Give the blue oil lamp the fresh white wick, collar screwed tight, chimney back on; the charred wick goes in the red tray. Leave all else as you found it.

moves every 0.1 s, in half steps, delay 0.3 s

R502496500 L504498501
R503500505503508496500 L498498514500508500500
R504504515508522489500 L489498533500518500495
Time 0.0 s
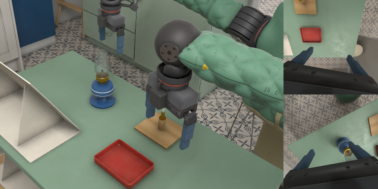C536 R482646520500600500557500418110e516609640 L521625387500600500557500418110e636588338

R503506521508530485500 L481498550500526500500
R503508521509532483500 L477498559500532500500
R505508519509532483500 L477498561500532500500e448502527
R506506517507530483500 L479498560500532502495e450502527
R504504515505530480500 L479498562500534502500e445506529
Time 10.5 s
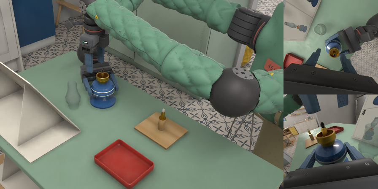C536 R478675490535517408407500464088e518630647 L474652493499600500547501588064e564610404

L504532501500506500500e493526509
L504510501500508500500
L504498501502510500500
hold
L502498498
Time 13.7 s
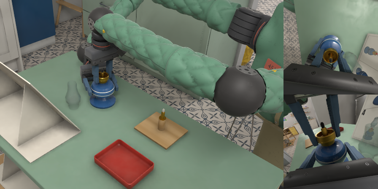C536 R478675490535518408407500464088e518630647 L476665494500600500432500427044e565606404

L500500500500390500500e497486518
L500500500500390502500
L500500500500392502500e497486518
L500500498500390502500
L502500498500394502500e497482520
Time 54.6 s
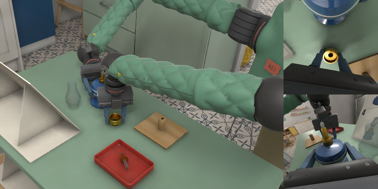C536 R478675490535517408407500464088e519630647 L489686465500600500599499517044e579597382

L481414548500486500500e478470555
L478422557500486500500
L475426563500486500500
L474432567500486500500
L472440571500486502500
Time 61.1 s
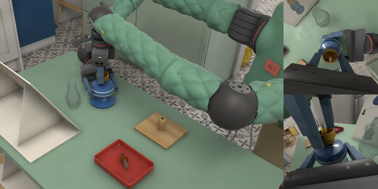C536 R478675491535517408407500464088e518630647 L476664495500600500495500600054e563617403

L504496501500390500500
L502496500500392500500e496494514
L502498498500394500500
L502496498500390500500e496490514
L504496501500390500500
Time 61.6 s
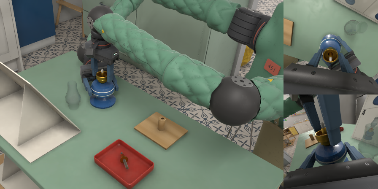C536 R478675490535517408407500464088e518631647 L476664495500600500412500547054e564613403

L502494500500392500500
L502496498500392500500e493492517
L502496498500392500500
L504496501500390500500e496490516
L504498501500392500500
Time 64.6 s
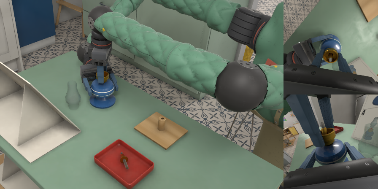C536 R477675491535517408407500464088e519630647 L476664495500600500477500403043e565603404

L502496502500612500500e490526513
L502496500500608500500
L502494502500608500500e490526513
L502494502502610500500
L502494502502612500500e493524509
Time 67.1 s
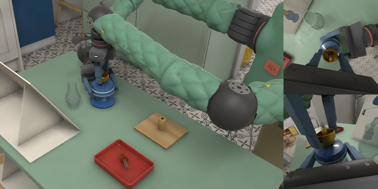C536 R478675490535518408407500464088e519631647 L476664495501600500517500599053e563617403

L504498499500392500500
L502494500500392500500e496496514
L502496500500390500500
L502496498500390500500e496490514
L504498499500390500500
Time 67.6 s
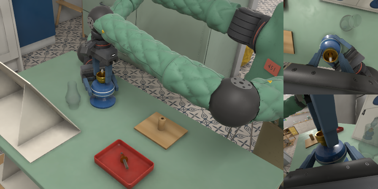C536 R478675490535518408407500464088e519630647 L476664495500600500423500564053e563614403

L504496501500392500500
L502496500500392500500e496496514
L502496498500392500500
L504496499500392500500e496488516
L504496501500392500500
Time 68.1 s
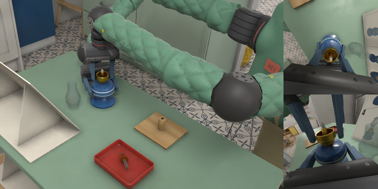C536 R478675490535518408407500464088e518630647 L476664495500600500406500465053e564611403

L502494500500392500500e495488518
L502498500500390500500
L502496498500394502500e496490516
L504496499500392500500
L504496501500390500500e497484518
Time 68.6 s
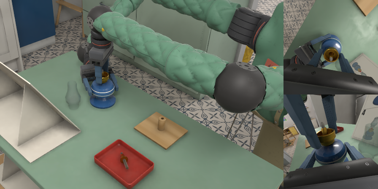C536 R478675490535518408407500464088e518630647 L476664495500600500483500401053e565604404

L502498500500398500500
L502496498500438500500
hold
hold
L504496501500500502500
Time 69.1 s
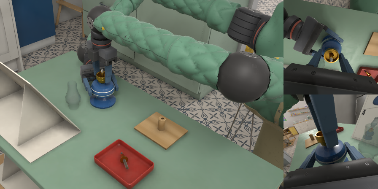C536 R478675490535518408407500464088e518630647 L476664495501600500572499430053e566598406

hold
hold
L502496498500500500478
hold
hold
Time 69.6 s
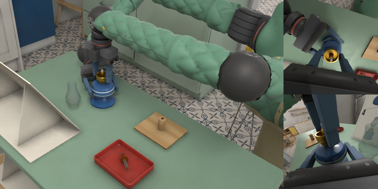C536 R478675490535518408407500464088e518630647 L476664495500600500575500433053e566598406

L504498501
hold
hold
L502498502500508500500
L502498502500548500500e490522511
L502498502502588500500
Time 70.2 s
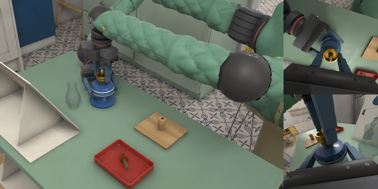C536 R478675491535518408407500464088e519630647 L476664495500600500575500434043e566598406

L502498500502606500500e487536506
L502498500502610500500
L502498502500610500500e489534508
L502498500500612500500
L502498500502610500500e489532508
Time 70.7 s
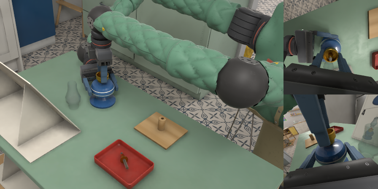C536 R478675491535518408407500464088e519630647 L476664495500600500519500402043e565601405

L502498500502608500500
L502496500500612500500e491530509
L502496500500610500500
L502496500500610500500e490526511
L502496500500610500500
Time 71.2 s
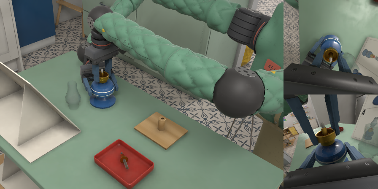C536 R478675491535518408407500464088e519631647 L476664495500600500424500435043e565607404

L502496500500610500500e490526513
L502496500500610500500
L502496500500610500500e495520509
L502496500500612500500
L502496500500610500500e492520513
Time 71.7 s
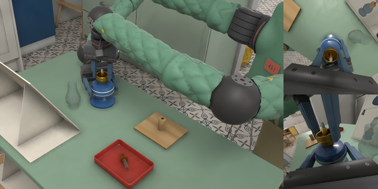C536 R477675491535517408407500464088e519630647 L476664495500600500405500533043e564612403

L502496500502608500500
L502496500502612500500e492520511
L502496500500610500500
L502496502500612500500e492518515
L502496502502604500500
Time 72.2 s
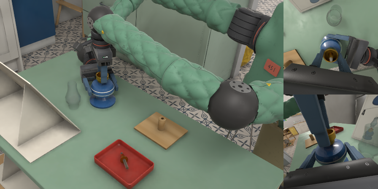C536 R478675491535518408407500464088e519631647 L476664495500600500481500598043e563616403

L502496500502564500500
L502496500502522500511
hold
hold
hold
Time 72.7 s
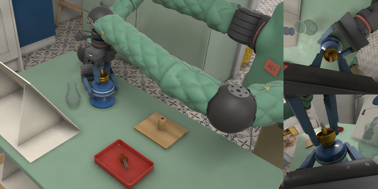C536 R477675491535518408407500464088e519630647 L476664495500600500558500581043e563619403

L502496500500492500500
L504496499500454502500e497494510
L504496499500412502500
L502494498500396500500
L502496500500392500500e494498515
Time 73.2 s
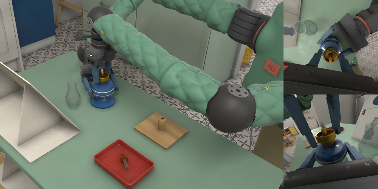C536 R478675491535518408407500464088e519630647 L476664495500600500552500586054e563619403

L504496501500392500500
L504496501500392500500e496498512
L502498498500390500500e496492514
L502496498500390500500
L502496500500392500500e494498515
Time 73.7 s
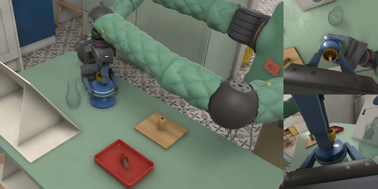C536 R478675490535518408407500464088e518630647 L476664495500600500456500590054e563616403

L502498500500390500500
L504496501500392500500e496492514
L504496499500392500500
L502494498500390500500e496492514
L502496498500392500500
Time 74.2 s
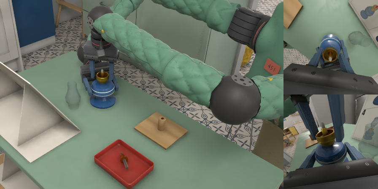C536 R478675490535518408407500464088e519631647 L476664495500600500400500497054e564611403

L504496501500390500500e496490516
L504498501500394500500
L502496500500392500500e496490516
L502496498500390500500
L504496499500390500500e496488516
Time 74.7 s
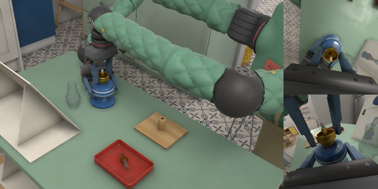C536 R478675490535518408407500464088e519631647 L476664495500600500444500417054e564607404

L504498501500392500500
L502496500500392500500e497486518
L502496500500400500500
L502496498500438502500
L502496498500478502500
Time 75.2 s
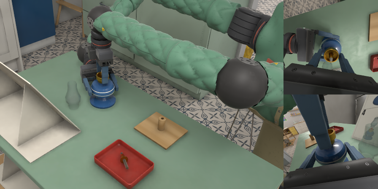C536 R478675490535518408407500464088e518630647 L476664495501600500544500410054e565602405

hold
L504496501
hold
hold
L502496500500500500478
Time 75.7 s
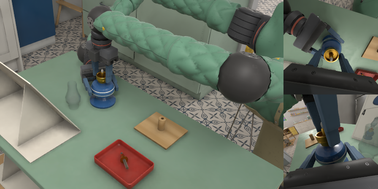C536 R478675490535518408407500464088e518630647 L476664495500600500575500433054e566598406

hold
hold
hold
L502498500500526500500
L502498500500568500500e488526510
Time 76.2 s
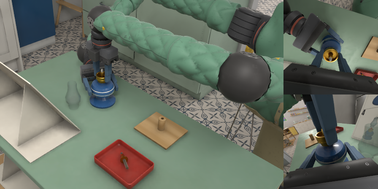C536 R477675491535518408407500464088e519630647 L476664495500600500575500433044e566598406

L502498500502598500500
L502498500502608500500e487534508
L502498500500608500500
L502496500500608500500e489532508
L502496500502610500500
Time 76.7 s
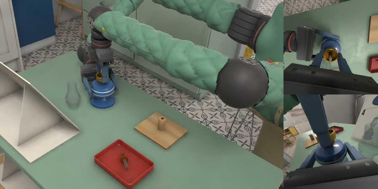C536 R477675491535518408407500464088e519630647 L476664495500600500519500402043e565602405

L502496500502610500500e491532507
L502496500502608500500
L502496500500608500500e490528511
L502496500500608500500
L502496500502610500500e490526511
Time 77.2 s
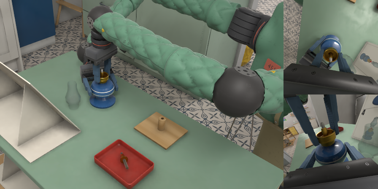C536 R477675491535518408407500464088e519630647 L476664495500600500433500426043e564607404

L502496500502610500500
L502496500500610500500e490526513
L502496500500610500500e492520511
L502496500502608500500
L502496500502608500500e492522511
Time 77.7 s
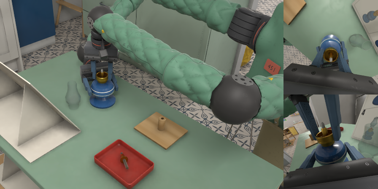C536 R477675491535518408407500464088e519631647 L476664495500600500402500519043e564612403

L502496500500608500500
L502496502500610500500e494520511
L502496500502608500500
L502496500502608500500e495518509
L502496500502610500500
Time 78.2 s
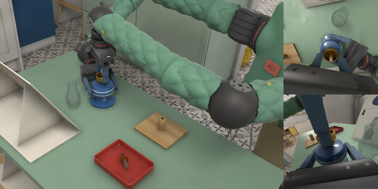C536 R477675491535517408407500464088e519631647 L476664495500600500465501594043e563616403

L504496503500586500500
L504496501500542500500
hold
hold
L502496500502502500515
